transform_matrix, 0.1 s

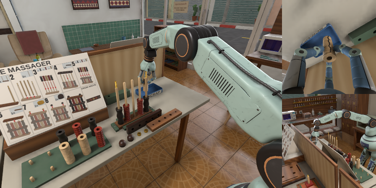R 692 -195 944, 22 -2 -97, 88 44 19, 29, tips 0 -23 145, 20 10 146, -19 11 145. Base. Camera 31 322 1360, 69 -50 -53, -59 -80 -2
matrix: -0.422 0.879 0.223 0.692 0.899 0.437 -0.018 -0.195 -0.113 0.193 -0.975 0.944; gripper: 0.029; thumb: 0.000 -0.023 0.145; index: 0.020 0.010 0.146; middle: -0.019 0.011 0.145
base: 0.000 0.000 0.000

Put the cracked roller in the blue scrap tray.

matrix: -0.427 0.886 0.180 0.705 0.899 0.438 -0.023 -0.199 -0.100 0.152 -0.983 0.927; gripper: 0.015; thumb: 0.000 -0.020 0.144; index: 0.016 0.008 0.144; middle: -0.017 0.009 0.144
